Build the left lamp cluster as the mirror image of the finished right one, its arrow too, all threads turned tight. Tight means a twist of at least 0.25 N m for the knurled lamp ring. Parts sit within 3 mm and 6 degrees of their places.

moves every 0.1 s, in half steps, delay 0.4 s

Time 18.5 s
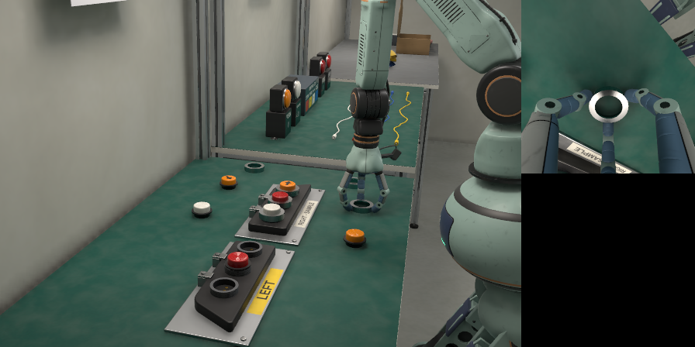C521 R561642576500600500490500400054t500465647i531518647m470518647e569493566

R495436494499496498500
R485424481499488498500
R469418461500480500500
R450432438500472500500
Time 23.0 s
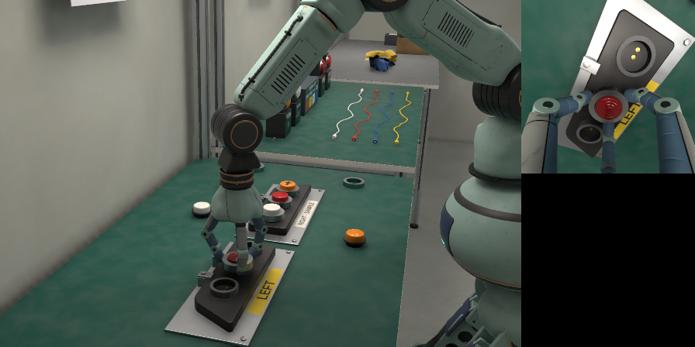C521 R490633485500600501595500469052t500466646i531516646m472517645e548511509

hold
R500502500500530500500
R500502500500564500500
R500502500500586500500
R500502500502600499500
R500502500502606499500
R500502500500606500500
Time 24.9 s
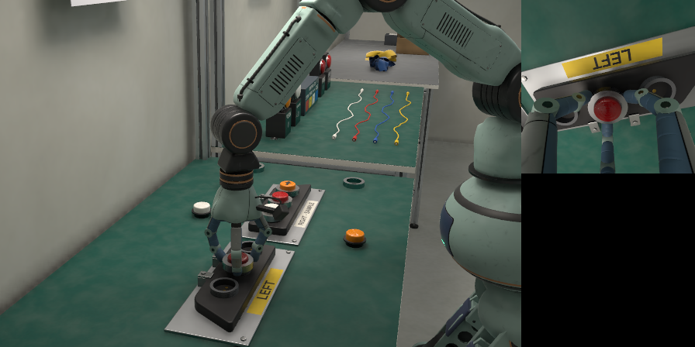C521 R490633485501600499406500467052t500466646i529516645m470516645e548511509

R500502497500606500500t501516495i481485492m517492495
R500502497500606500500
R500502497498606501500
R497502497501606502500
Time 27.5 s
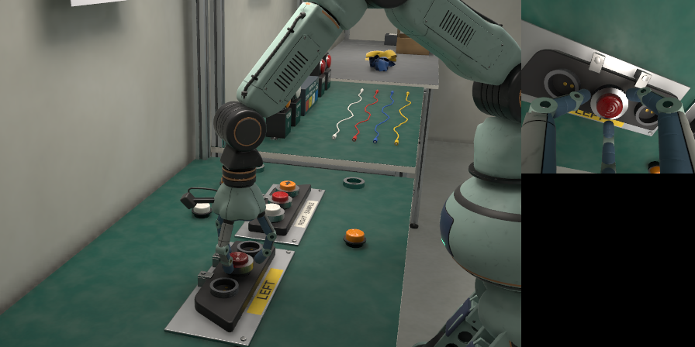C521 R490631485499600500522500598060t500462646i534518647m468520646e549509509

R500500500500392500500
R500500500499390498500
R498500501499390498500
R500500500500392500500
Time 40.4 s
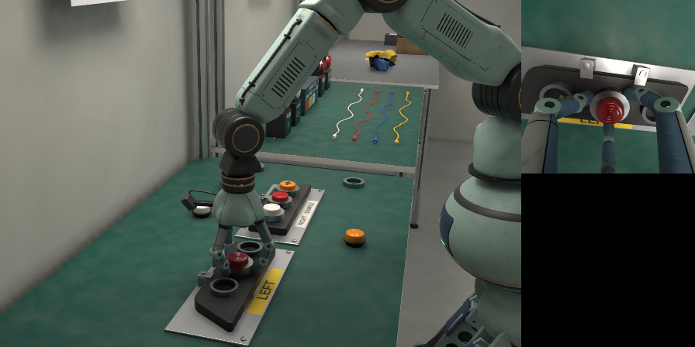C521 R490635485499600500562500578051t500468646i532515646m472517646e548511509

R506498501500510500500
R506498501499510498500
R501500502500500500500
Ri460489481m529477483
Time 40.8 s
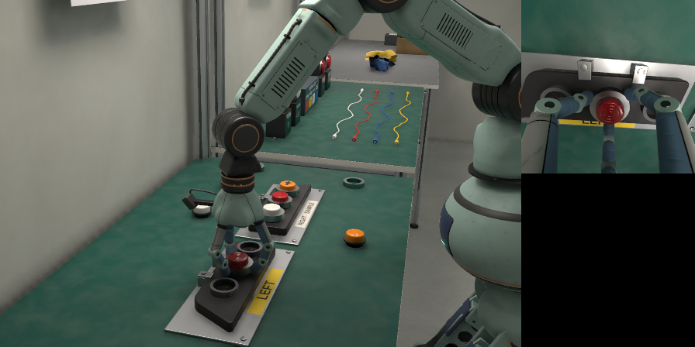C521 R490635485500600500566500575051t500469646i532515646m472518646e548511509

R503498500
hold
hold
Rt501524490i462486481m529479483
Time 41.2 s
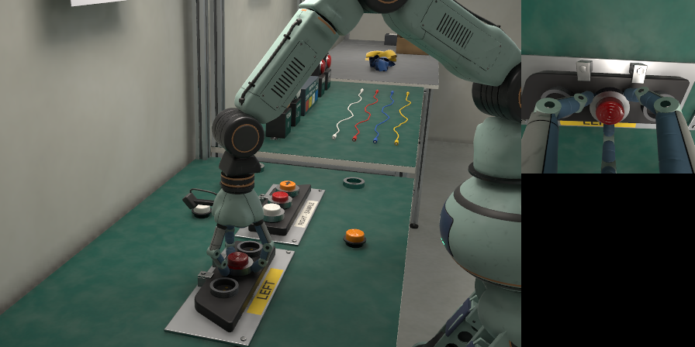C521 R490635485499600500567500574051t500469646i531516646m472517646e548511509

Rt500512496i481493494m514488494
Rt500499500i500500501m500500501
R503496500t500498500i502501500m498501500
Rt500496500i503503500m496502500
R500496500
R500494500
R500484500t500498500i499501500m498501500
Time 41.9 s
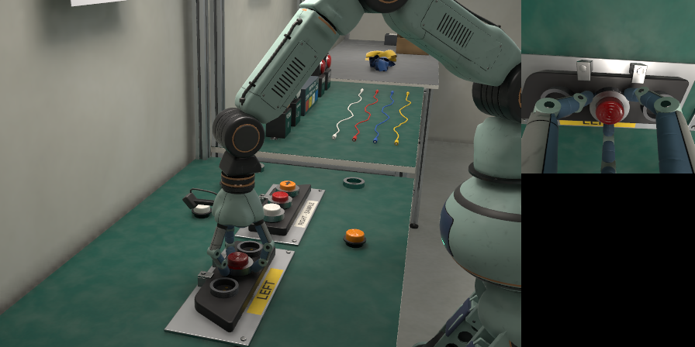C521 R490634485499600500567500574055t500466646i534516647m471518647e548511509

R498472501i499501500
R499450511t500498500i499501500
R497436528500496500500t500498501m499500500
R494444566500492500500
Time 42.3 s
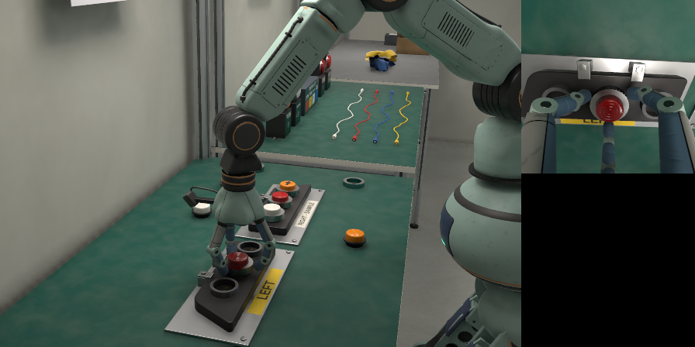C521 R490633485499600500568500574060t500463646i535518646m468520646e549510509

R489466601500486500500i500501500
R486484619499480498500
R486494627502476499500
R488500628502472499500
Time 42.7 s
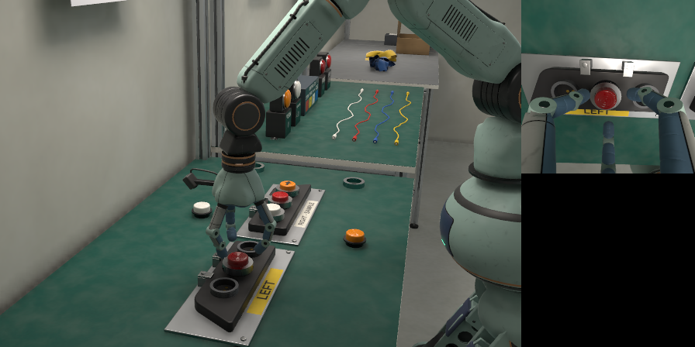C521 R489621492499600500565501576062t500461647i534519647m466520646e553503514

R487500624500472500500
R486500627500472500500
R486500627502470499500
R488500625502470499500
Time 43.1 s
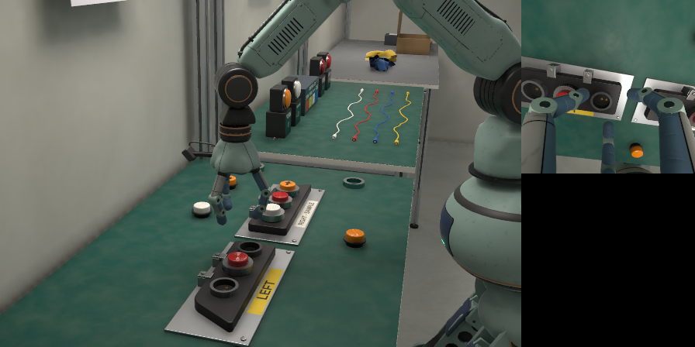C521 R487619515499600500554500584063t500461647i534520647m466520646e553500527

R487500624501472502500
R486502627501472502500
R488502628500470500500
R488500625502470499500
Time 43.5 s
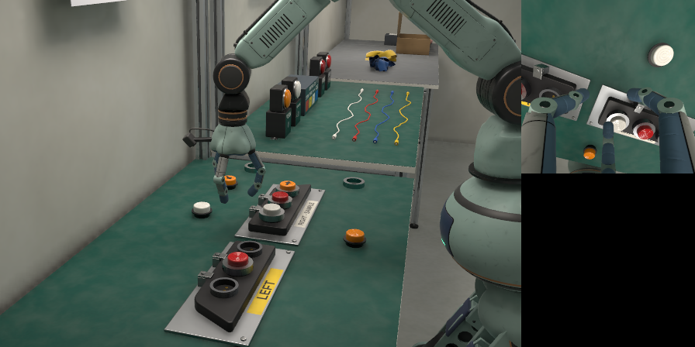C521 R483619546500600499531500595063t500461647i534520647m466520646e551503540

R487500624503472500500
R485502622501472502500
R487506621500472500500
R490514606500476500500
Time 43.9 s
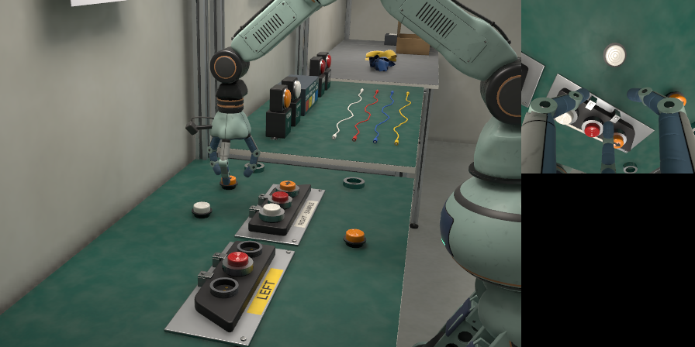C521 R481619570500600499513501599063t500461647i534520647m466520646e550508553

R492524586500480500500
R494528553503486500500
R496528527503492500500
R499518511
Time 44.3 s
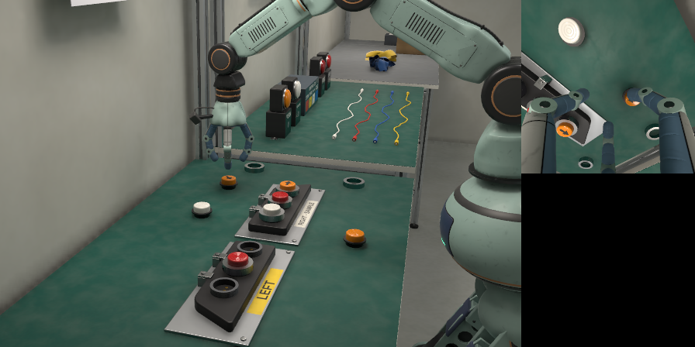C521 R478620599500600499490501600063t500461647i534520647m466520646e548519566

hold
hold
hold
R499500498
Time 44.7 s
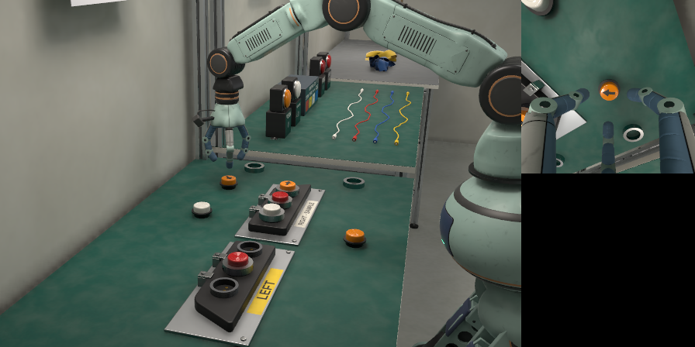C521 R477626607501600500483500599063t500461647i534520647m466520646e546526570

hold
hold
hold
R503512500t500505500i496498500m504497500
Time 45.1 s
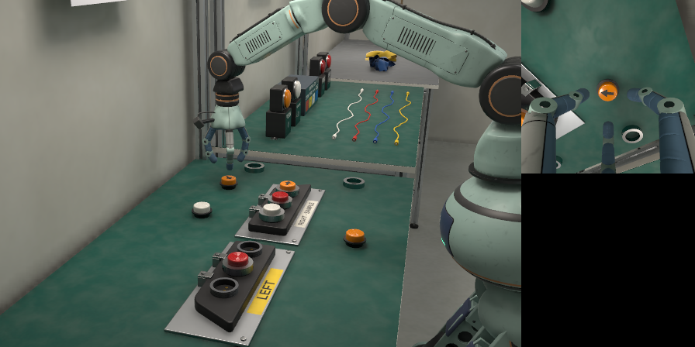C521 R477626607500600500483500599063t500461647i534520647m466520646e546526570

R506526501
R507540502498500501500t500501500i499499500m501499500
R504546502t500507498i491495498m509495498
R501542502t500501500i498499500m501500500
R500532500
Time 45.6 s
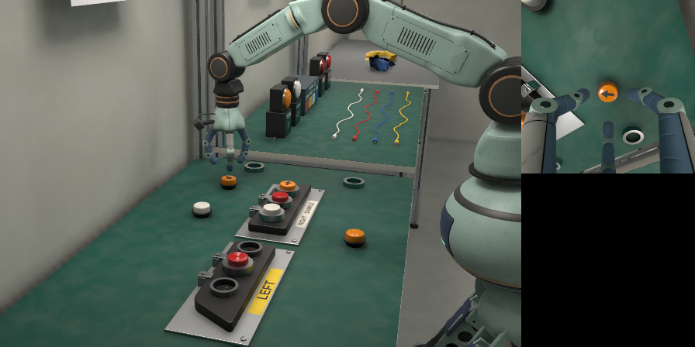C521 R478630607500600500483500599056t500465647i532518647m469518646e546527571

R500518500
R500506500
hold
hold
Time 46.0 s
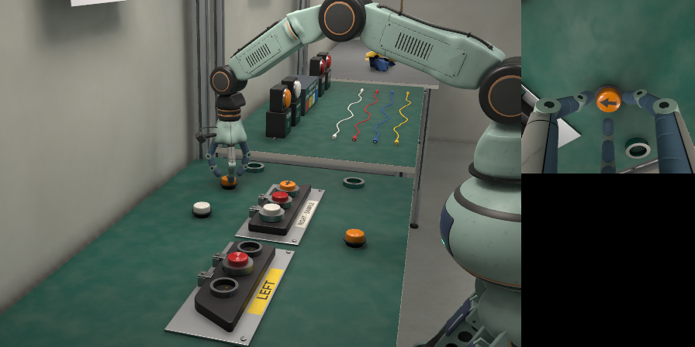C521 R478638607500600499483501599051t500466647i529517646m471517646e545532572

hold
Rt500512500i490494500m510494500
hold
Rt500512500i490494500m510494500
Rt500502499i497498499m502498499
Rt500506496i491494495m506496496
Rt500511494i486491492m512493493
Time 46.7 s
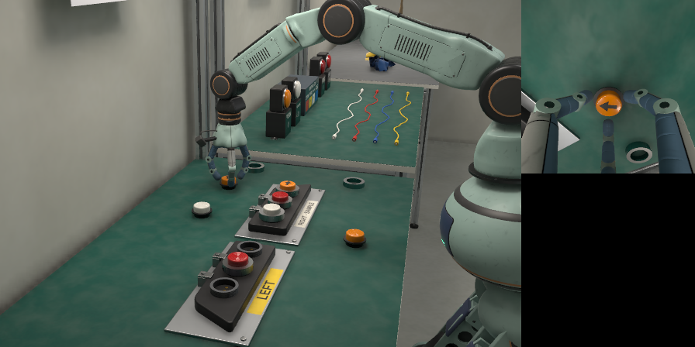C521 R478638607500600500483500599038t500474647i524514647m476514647e545532572

R500492500t500511495i487491493m511494494
R500476500i488492494
R501454494m510495496
R500432484500502500500
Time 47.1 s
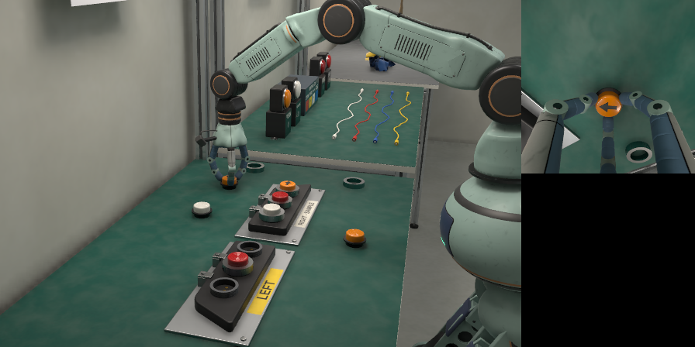C521 R478638607500600500483500599034t500475646i522513646m479512645e545532572

R500426456500506500500i489491494
R503438418500510500500
R505460391502514499500
R505480378500518497500
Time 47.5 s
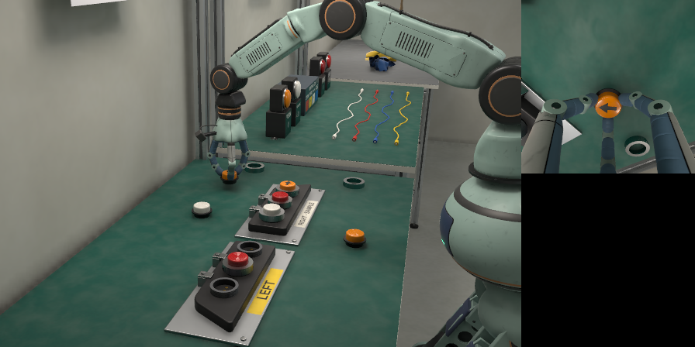C521 R478629606500600500484500599034t500475646i522513646m479512645e546526570

R505494373499522498500
R505500373500522500500i487491494m511494496
R506498374500522500500
R506498374499522498500i488491494m510495496
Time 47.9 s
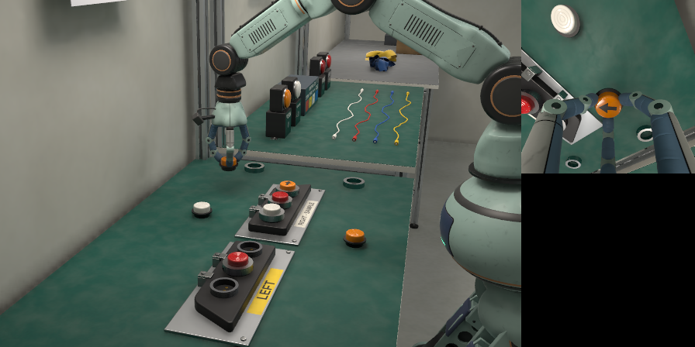C521 R479619588500600501492499600034t500475646i522513646m479512645e549512558

R505500373499522498500t500512495i486490493m512493494
R504500371498522501500t500510496i489491495m510495496
R506500370498522501500
R505500373500522500500m509495496
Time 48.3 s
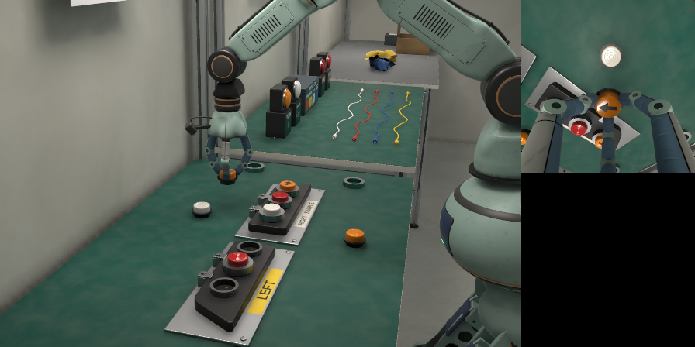C521 R480619557500600501511499599033t500475646i522513646m479512645e550505545

R505500373500522500500t500511496i487490494m510494496
R507500371499524498500t500510496i488491494m509494496
R505500375499522498500t500511496i487490494m510494496
R504500371498522501500t500510496i488491494m509494496
